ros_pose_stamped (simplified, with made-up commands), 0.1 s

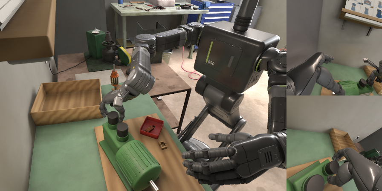R 604 -86 178, 1 0 -100, 44 -90 0, 55, tips 14 12 124, 24 82 125, 7 82 125, -10 41 61, -22 40 55. L 566 267 349, 20 -79 -58, -97 -11 -20, 96, tips 15 12 123, 21 -106 124, 4 -106 125, -13 -107 122, -28 -104 102. Base. Camera 831 371 670, -51 -62 -60, -80 60 6
right_pose: {position: {x: 0.6039, y: -0.0862, z: 0.1785}, orientation: {x: -0.974, y: -0.225, z: -0.004, w: 0.000}}
right_gripper: {position: 0.0552}
right_thumb: {thumb_x: 0.0140, thumb_y: 0.0119, thumb_z: 0.1242}
right_index: {index_x: 0.0238, index_y: 0.0820, index_z: 0.1255}
right_middle: {middle_x: 0.0068, middle_y: 0.0822, middle_z: 0.1254}
right_ring: {ring_x: -0.0100, ring_y: 0.0411, ring_z: 0.0610}
right_little: {little_x: -0.0219, little_y: 0.0401, little_z: 0.0549}
left_pose: {position: {x: 0.5656, y: 0.2674, z: 0.3494}, orientation: {x: 0.631, y: -0.626, z: 0.394, w: 0.234}}
left_gripper: {position: 0.0960}
left_thumb: {thumb_x: 0.0150, thumb_y: 0.0120, thumb_z: 0.1231}
left_index: {index_x: 0.0211, index_y: -0.1056, index_z: 0.1242}
left_middle: {middle_x: 0.0040, middle_y: -0.1062, middle_z: 0.1253}
left_ring: {ring_x: -0.0126, ring_y: -0.1069, ring_z: 0.1215}
left_little: {little_x: -0.0282, little_y: -0.1044, little_z: 0.1022}
base: {forward: 0.0000, left: 0.0000, turn_left: 0.000}

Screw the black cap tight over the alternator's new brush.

right_pose: {position: {x: 0.6034, y: -0.0861, z: 0.1873}, orientation: {x: -0.976, y: -0.216, z: -0.003, w: 0.000}}
right_gripper: {position: 0.0555}
right_thumb: {thumb_x: 0.0147, thumb_y: 0.0117, thumb_z: 0.1243}
right_index: {index_x: 0.0237, index_y: 0.0822, index_z: 0.1255}
right_middle: {middle_x: 0.0068, middle_y: 0.0820, middle_z: 0.1254}
right_ring: {ring_x: -0.0100, ring_y: 0.0407, ring_z: 0.0623}
right_little: {little_x: -0.0219, little_y: 0.0401, little_z: 0.0579}
base: {forward: -0.0001, left: 0.0000, turn_left: 0.000}
